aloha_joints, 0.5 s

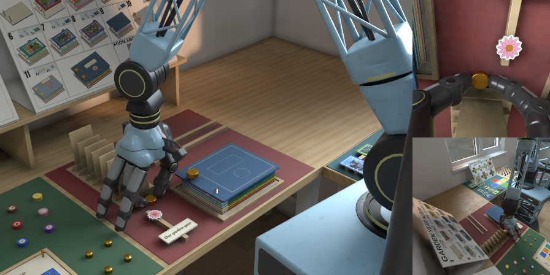R joints -19 26 6 127 -6 27 -69, 525 203 23, 1 0 -100, -15 99 0, 20, tips 0 -24 175, 30 105 172, 0 19 177, -30 104 173. Torso joints 361. Camera -335 735 747, 68 -54 -50, -62 -78 0
[-0.327, 0.452, 0.102, 2.214, -0.109, 0.476, -1.206, 0.13, 0.000, -0.024, 0.175, 0.030, 0.105, 0.172, 0.000, 0.019, 0.177, -0.030, 0.104, 0.173, 0.361]

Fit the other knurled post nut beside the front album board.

[-0.296, 0.368, 0.117, 2.242, -0.086, 0.533, -1.212, 0.03, 0.000, -0.020, 0.174, 0.030, 0.101, 0.174, 0.000, 0.012, 0.175, -0.030, 0.099, 0.175, 0.361]
